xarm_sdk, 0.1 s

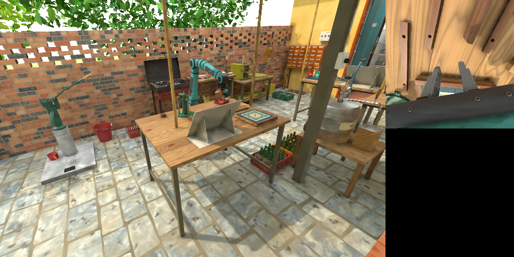R -51 -644 119, -2 4 -100, 40 -92 -4, 34. Base. Camera -1317 -1858 697, 52 72 -45, 79 -61 -5
arm.set_servo_cartesian([-51.1, -644.4, 119.0, -177.5, 0.1, 23.4])
arm.set_gripper_position(264)
base.move(0.0, 0.0, 0.0)

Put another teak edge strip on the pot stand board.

arm.set_servo_cartesian([-70.8, -572.9, 97.6, -178.7, 0.2, 9.9])
base.move(0.1, -0.1, 0.0)
